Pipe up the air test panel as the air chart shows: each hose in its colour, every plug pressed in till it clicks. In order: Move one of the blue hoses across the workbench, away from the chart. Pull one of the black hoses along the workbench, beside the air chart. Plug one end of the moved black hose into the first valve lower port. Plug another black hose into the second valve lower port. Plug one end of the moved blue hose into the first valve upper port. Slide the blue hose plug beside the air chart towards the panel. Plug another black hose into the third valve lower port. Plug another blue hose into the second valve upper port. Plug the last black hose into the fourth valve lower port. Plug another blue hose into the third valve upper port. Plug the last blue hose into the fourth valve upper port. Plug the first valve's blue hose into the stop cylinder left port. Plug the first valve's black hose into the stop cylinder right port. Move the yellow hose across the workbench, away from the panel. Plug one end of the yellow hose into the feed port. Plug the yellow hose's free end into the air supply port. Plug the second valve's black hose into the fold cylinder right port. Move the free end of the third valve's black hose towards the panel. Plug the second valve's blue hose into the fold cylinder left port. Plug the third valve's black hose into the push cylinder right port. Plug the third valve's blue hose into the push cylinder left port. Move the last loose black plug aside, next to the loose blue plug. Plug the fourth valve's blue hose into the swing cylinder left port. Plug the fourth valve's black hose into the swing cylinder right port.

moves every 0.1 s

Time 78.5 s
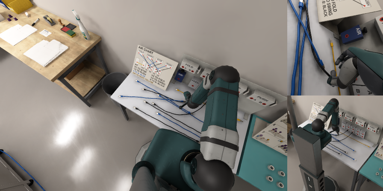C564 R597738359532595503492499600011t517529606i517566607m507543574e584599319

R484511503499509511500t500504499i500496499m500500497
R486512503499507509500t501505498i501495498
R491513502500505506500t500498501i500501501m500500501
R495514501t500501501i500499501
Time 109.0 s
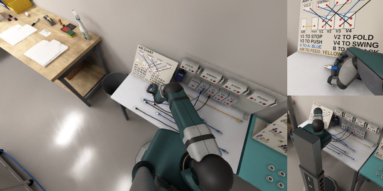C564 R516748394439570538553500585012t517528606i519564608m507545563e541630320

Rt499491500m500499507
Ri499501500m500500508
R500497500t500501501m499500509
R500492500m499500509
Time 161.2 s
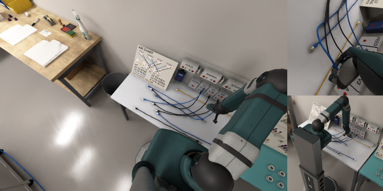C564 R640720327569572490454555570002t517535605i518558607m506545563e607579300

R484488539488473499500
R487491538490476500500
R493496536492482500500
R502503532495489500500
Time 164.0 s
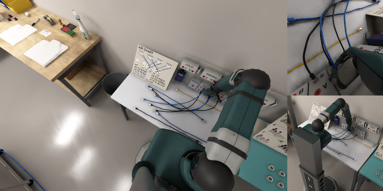C564 R644723361572570506434564540003t518534606i518558607m506545562e601592309

R504499506501501500500t501509496i502491496
R503500505t501511495i502490495
R503499504t501512494i503488493
R500500500500500500500t500514493i502486492
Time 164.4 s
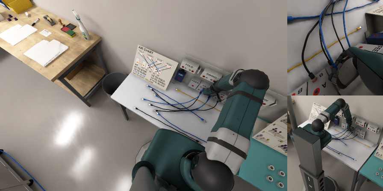C564 R645723362572570505435564541002t519535606i519558607m506545563e602593310

R500500499t500514493i500487492
Ri497488493
hold
hold
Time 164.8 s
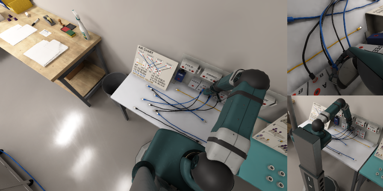C564 R645723361571570505435564540002t517535606i518558608m506545563e601593309

hold
R502498502
R503497504
R504496505
R505496506
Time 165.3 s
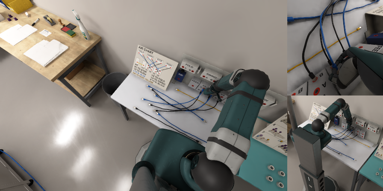C564 R645722362571570505434564540002t518535606i519558608m506545563e602593309

R506496507
R506497508
R506497509
R506497509i503486491
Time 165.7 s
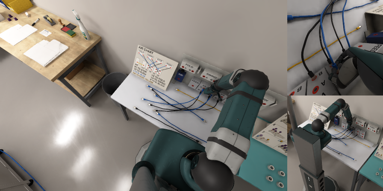C564 R646722363571570505434564540002t519536605i518559608m506545563e602594310

hold
R505497506
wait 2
R505497507
Rt500512494
R506497508
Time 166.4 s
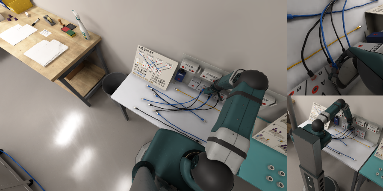C564 R646722364571570505434564540002t519536605i518559608m506545563e602594310

hold
Rt500513494i503486492
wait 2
R503498504
R501499502
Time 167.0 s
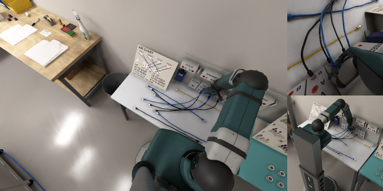C564 R646722364571570505434564540001t520536605i518559608m506545563e602594310

R499499500
R498500498t499510495i502489494
Rt500503498i501496498
R499500499500500500500t501499500i500501500
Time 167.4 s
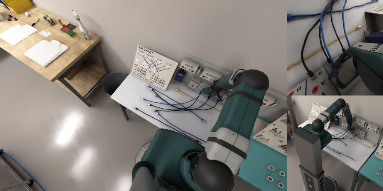C564 R646722363572570506435564540002t519536605i518559608m506545563e601593309

Rt501497501i500503500
Rt501496501i500505500
R500500499t499493500i499507499m500499505
Rt498493500i499505499m500498507
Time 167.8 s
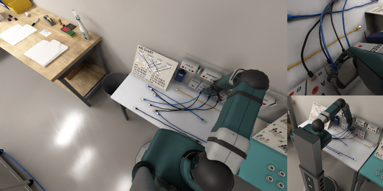C564 R646722363572570506435564540009t520530606i518565608m506545564e601593309

Rt497497500m500498507
Rm500500506
R498498497m500500504
R495496494i500499500m500500503
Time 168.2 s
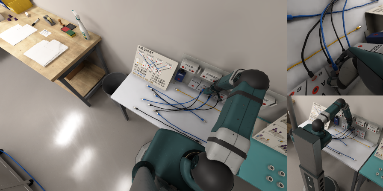C564 R645722362572570505435564540013t517527606i517567608m506544573e601593309

R490489489
R486483483
R483478476501502500500
R481478469503505500500
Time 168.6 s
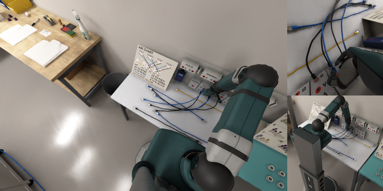C564 R640716356572570506435564541013t517527606i517566608m506543574e599583307

R482488460506512501500
R485501452510519502500
R487511446512524503500
R487514444514526503500
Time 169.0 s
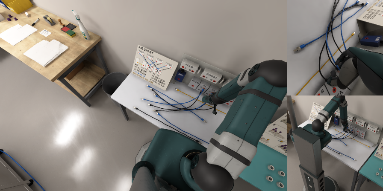C564 R633714336570571497447555564012t517527606i517566608m506543574e600574303

R487516443515527504500
R487516443515528504500
R488515444515527504500
R489515444515527503500
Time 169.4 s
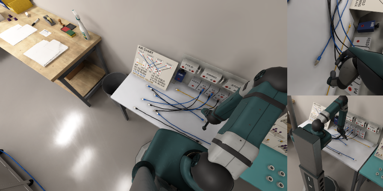C564 R626721312563577486476536590012t517527606i517566608m506543574e608581300

R489515446515526503500
R489515447515526503500
R489516447514525502500
R489517448513525501500
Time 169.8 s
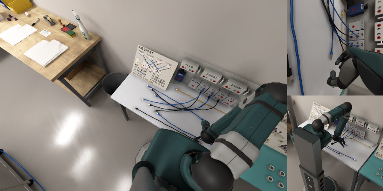C564 R621728290552583482512514598012t517527606i517566608m506543574e620597295

R490516451511523501500
R491515457509520500500
R493511468506515500500
R496507480504510500500
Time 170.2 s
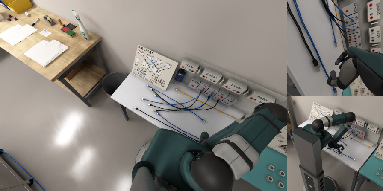C564 R616734272545587479540501592012t517527606i517566608m506543574e629615285

R499504490
R500502496
hold
R500500500500500500500
hold
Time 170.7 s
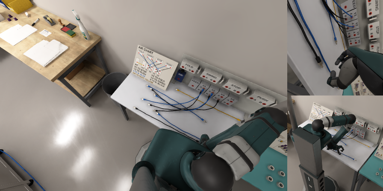C564 R616735270545587478543500590012t517527606i517566608m506543574e630618282

R496504503500498500500t500502499i500498499m500500499
R491508506500495500500t500501500i500500501m500501500
R486513509500493500500t500502500i500498500
R484517511500492500500t501504499i501496499m500500497
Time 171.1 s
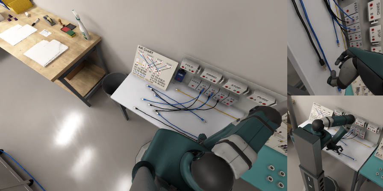C564 R612738272546587481538500592011t517529606i517566608m506544574e627622286

R488519508500494500500t500500501i500499500m500500501
R494517504500497500500t500503500i500497500
R497513501t500501500i500498500m500500501
R499509500t500502500i500498500m500500501
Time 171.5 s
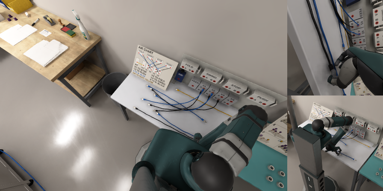C564 R609745274547587484533500595006t517532606i518562608m507544574e623629289

R498505498t500502499i500497499m500500499
R497501495500501500500t500500501i500500501m500500501
R496500493500502500500t500502499i500498499m500500499
R495500491500502500500t500500501i500501500m500500501
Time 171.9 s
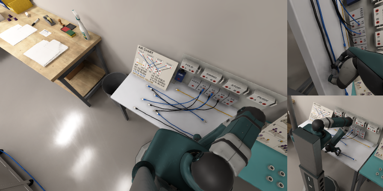C564 R608746273547587483534500594005t517533606i518561608m507543574e624632288

R495500492500502500500
R496500494t500496501i499504501
R498502497
R500503498t500497500i500502500
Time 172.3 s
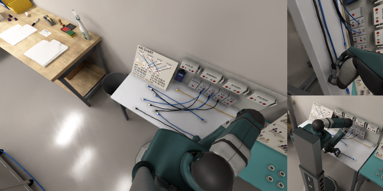C564 R606746270547587482536500593007t517531607i518563608m507543575e624634286

R500505499
R500506500
R500504500
Rt500505500i500496501
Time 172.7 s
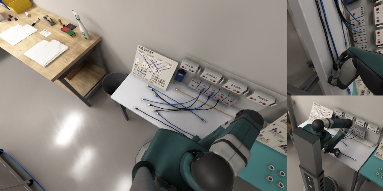C564 R607748270547587482536500593009t517530606i518564607m507543575e624635286

Rt501505500
hold
R500502499t501498500i500500501
Rt501503498i501495498m500500498
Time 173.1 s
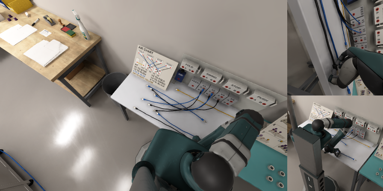C564 R607748270547587483536500593006t517532606i518562607m507543575e624635286

R500502499t502509495i502490495m500500497
Rt502513493i503487493m500500497
Rt502512494i502489495m500500497
Rt502513494i502489496m500500497
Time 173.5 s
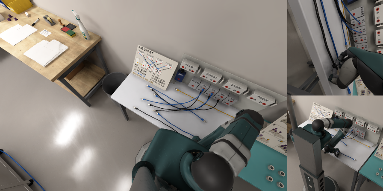C564 R607748270547587482536500593002t517534605i520559605m507544571e624635286

Ri501489496m500500497
Rm500500497
R500502499499496496500m500500497
R500502500497493492500
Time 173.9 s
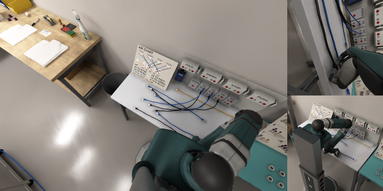C564 R607748270550585483533499595001t517535605i519559606m507544567e623636286

R500502500497491490500t502513493i502488494m500500497
R500502500497491490500
R500502500498494493500
R501500500m500501498
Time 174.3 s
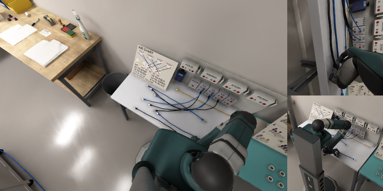C564 R607748270561578486523500597001t517536605i519559606m507544564e621641286

R502495501
R503489502
R505479504t501509496i501491497m500501499
R507470506498499500500t501505498i501495499
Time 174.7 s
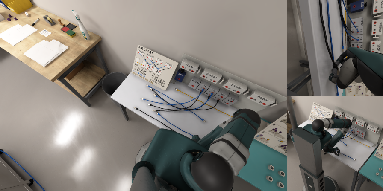C564 R608741271561578486523500597002t518535606i518559607m507545562e622637287

R514466513494496502500
R522466520489492503500
R531472528483487504500i501494497
R536479533479482504500t500506497
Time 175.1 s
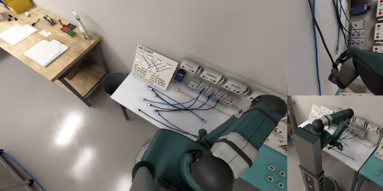C564 R618729280560577480508519598003t518535606i519559607m507545562e624609292

R538486535478479502500t501508496i501492497
R538492535479477500500t501510495i501491496
R539497537480474499500t501511494i502490495
R540499539480473499500t501513493i502489494
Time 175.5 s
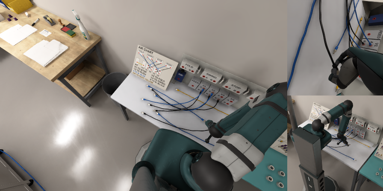C564 R635725295569570480476548584002t518535606i519559607m507545562e619587292

R539500538481473499500t501514492i502488493
R538500537483473499500
R539501537485475499500t502515492i503487493
R540502538487477500500
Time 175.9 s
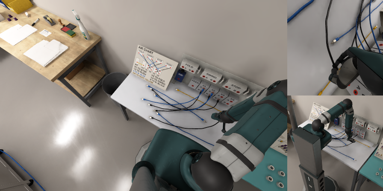C564 R653726312575565491450566556002t518535606i518559607m507545562e618584292

R539504538489480501500
R536505536491484501500
R530508533494489500500
R523511529497493500500
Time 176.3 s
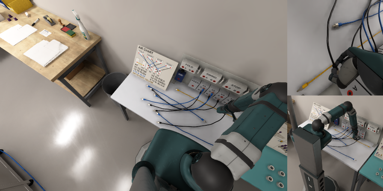C564 R667728326576565500439571536002t518535606i518559607m507545562e619591294

R518514526499496500500
R515513524
R510510518
R506506512t501513494i502488494
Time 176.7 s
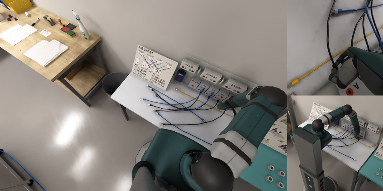C564 R673733335575566501438571534002t518535606i518559607m507545562e619601297

R502503506500499499500t500508496i501492496
Rt500506497i501494497
hold
R500500500500500500500
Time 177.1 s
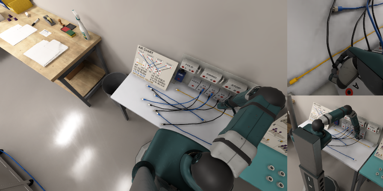C564 R673734336576565502438571534002t518535606i518559607m507545562e619603297

hold
hold
hold
R501500501501499499500
R503500503
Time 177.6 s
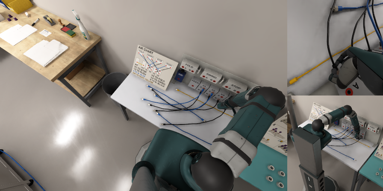C564 R673734336576565503438571534002t518535606i518559607m507545562e619603297

R503500504501498499500
R503499504501498498500
R502499504501498498500
R502500503
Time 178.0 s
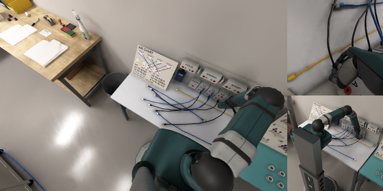C564 R675734338578563505439572533002t518535606i518559607m507545562e619604297

R503500504500499499500
R503500504
R503500505
R503500504
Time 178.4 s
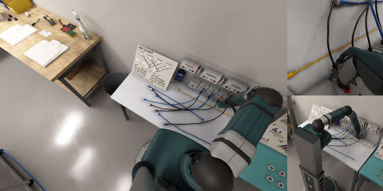C564 R676734340578562506439572533002t518535606i518559607m507545562e619605297

R503499505500500500500
R503499505
R503500505t500508496i501492496
R500500500t500509496i502491496
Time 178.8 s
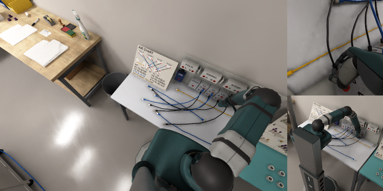C564 R677734341578563506439572533002t518535606i518559607m507545562e619606298

Rt500510495i502490495
hold
hold
Rt501510495
hold
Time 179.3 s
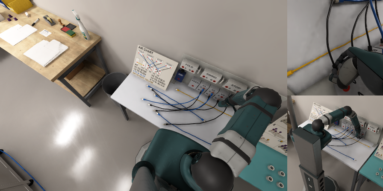C564 R677734341578562506439572533002t517535606i518559607m507545562e618606298

Rt501508496i502492496
R501499500t500506497i501494497
R502499502
R502498504
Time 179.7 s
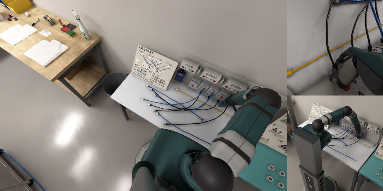C564 R677734341578563506439572533002t517535606i518559607m507545562e619606298

R503497505t501507497i501493497
R504498506t501509496i502491496
R505498507t501510495i502490495
R505498508500499500500t501511494i502489494
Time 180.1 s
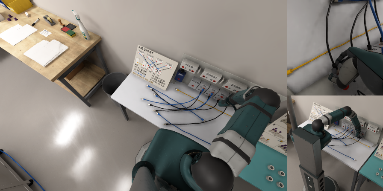C564 R677733342578563506439572532002t518535606i519559607m507545562e619607298

R506498508t500513494i502487493
Rt500514493i502486492
hold
hold
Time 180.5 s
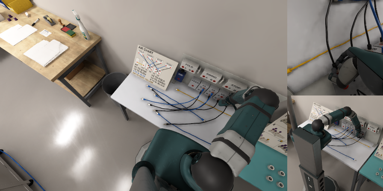C564 R678734343577563506438572531001t519536606i518559607m507545562e618607298

hold
R504498504
R503498503
R501499501
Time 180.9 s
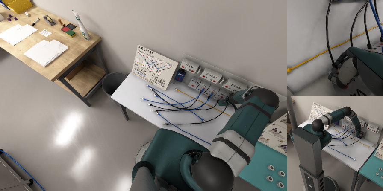C564 R678734343577563507439572531001t519536606i518559607m507545562e618608298

R499500498
hold
R499500498t499511494i503487492
Rt500512494i503486492
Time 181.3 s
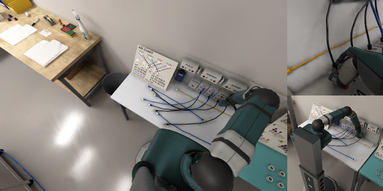C564 R678734343578563507439572532002t518536606i519559608m507545562e618607298

Rt500511494i503487492
Rt500512493i503486491
Rt500513493
hold
R500499501
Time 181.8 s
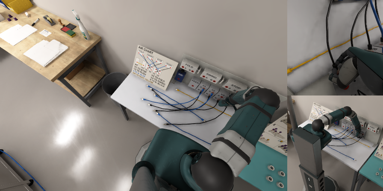C564 R677734343578563507439572532002t518536606i518559608m507545562e618607298

R501499502
R502499503t500511495i503487492
R503499504t500512494i503486491
R503499504t500513493
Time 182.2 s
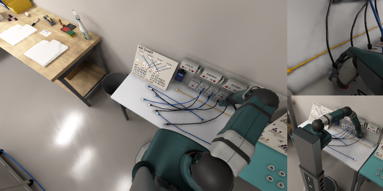C564 R678734343577563506439572532002t518536606i519559607m507545562e619608298

R503499504
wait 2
R501499501
R500500499
R499500497
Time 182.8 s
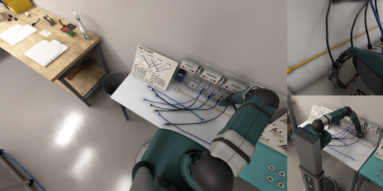C564 R678734343578563507439572532002t518536606i519559607m507545562e618607298

R498500496t500510495i502489493
R498500496500501500500t500503499i500496498
Rt501499500i500501500
R498500497500500500500t501497500i499503500
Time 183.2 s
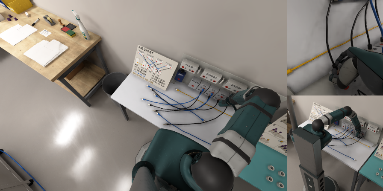C564 R677734342578563506439572533002t517535606i519559608m507545562e618607298

Rt501496499i500505499
Rt500493501i499507500m500499505
Ri499505500m500499506
Rt500497500i499502500m500500506
